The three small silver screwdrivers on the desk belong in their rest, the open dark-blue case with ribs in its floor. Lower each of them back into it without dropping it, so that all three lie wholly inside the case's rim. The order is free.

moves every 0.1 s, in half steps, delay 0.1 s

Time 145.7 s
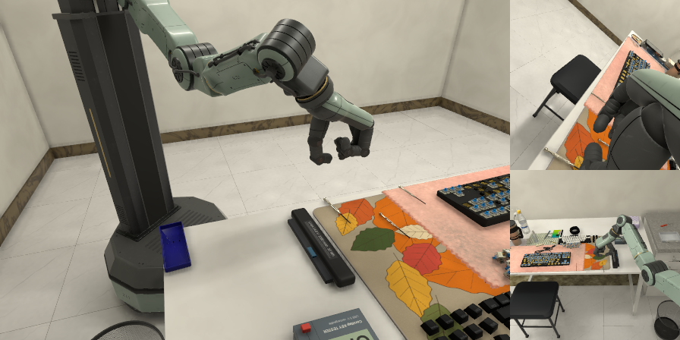C530 R537579393500600500594500535006t522537628i524573629m508552589r487548580e463540446

R500548500e500540500
R500544500e500538500
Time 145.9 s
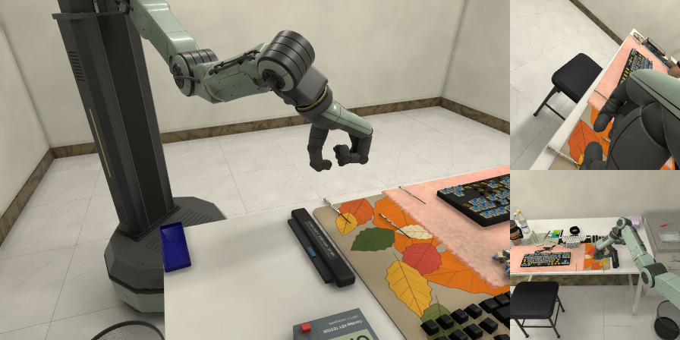C530 R537584393500600500594500535006t522538628i524575630m508552590r487548579e463543446

R500536500e500534500
R500528500e501532498
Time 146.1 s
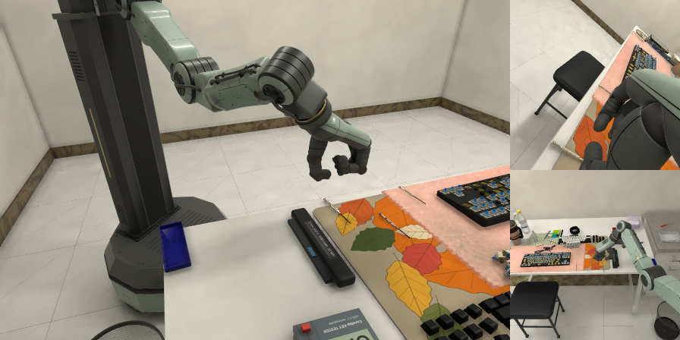C530 R537589393500600500594500535006t522538628i524575630m508552590r487548579e463547447

R500532500e501534498
R500532500e501536498
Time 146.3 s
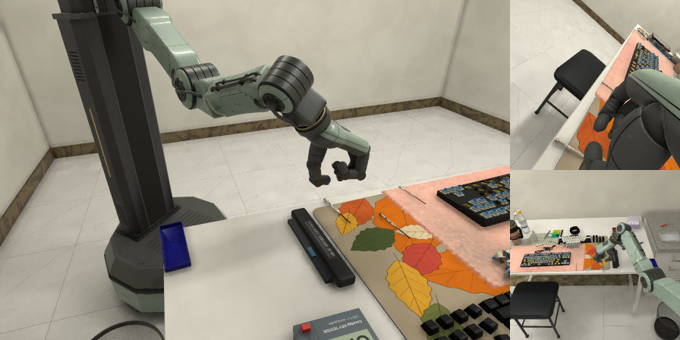C530 R537592393500600500594500535006t522538628i524575630m508552590r487548579e463551446

R500520500e501530498
hold
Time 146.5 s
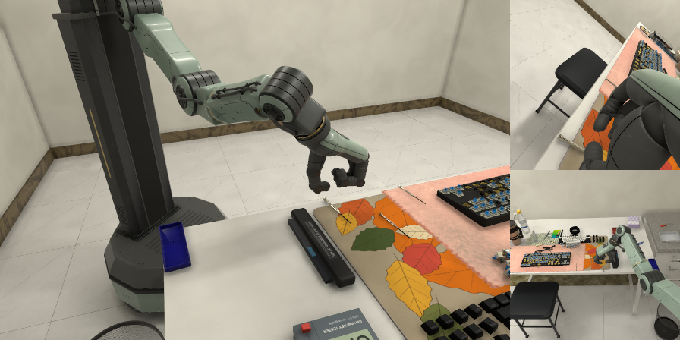C530 R537596393500600500594500535006t522538628i524575630m508552590r487548579e463555446

hold
hold
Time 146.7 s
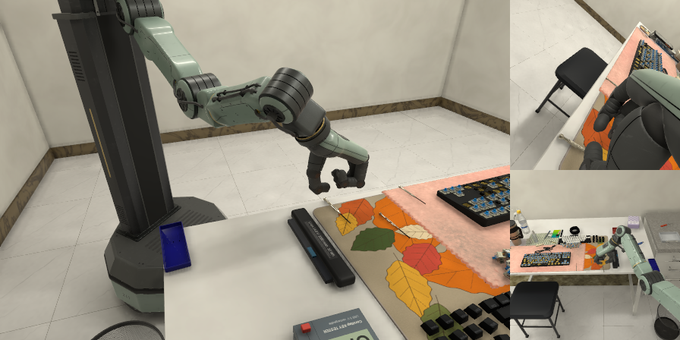C530 R537595393500600500594500535006t522538628i524575630m508552590r487548579e463557446

hold
hold
